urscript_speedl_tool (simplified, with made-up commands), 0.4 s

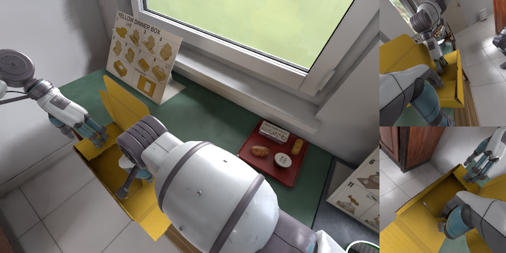R -99 545 247, 35 94 -3, -80 31 52, 16, tips 26 55 150, 32 74 152, 5 110 150. L -323 496 358, 5 100 -1, -96 5 26, 92, tips 21 -2 153, 30 -113 154, 6 -116 155. Base. Camera 1347, 4 76 65, 100 -6 0

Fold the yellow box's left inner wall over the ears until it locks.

right: speedl(in_tool([0.000, 0.000, 0.000, 0.00, 0.00, 0.00]), a=5)
right: rq_move(252)
right: set_thumb([0.000, 0.000, 0.000])
right: set_index([0.000, 0.000, 0.000])
right: set_middle([0.000, 0.000, 0.000])
left: speedl(in_tool([-0.018, -0.011, 0.000, -0.02, 0.01, 0.29]), a=5)
left: rq_move(89)
left: set_thumb([0.000, -0.013, 0.000])
left: set_index([0.000, 0.020, 0.000])
left: set_middle([-0.001, 0.014, -0.001])
set_base([0.000, 0.000, 0.000])
